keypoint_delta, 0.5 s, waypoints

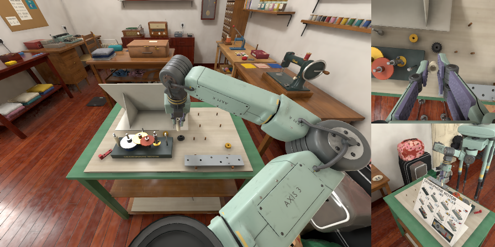R -32 366 428, -4 94 34, 100 1 9, 15. Camera 1315, 0 67 74, 100 0 0

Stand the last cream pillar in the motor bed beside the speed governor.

R449494483496499497486499501
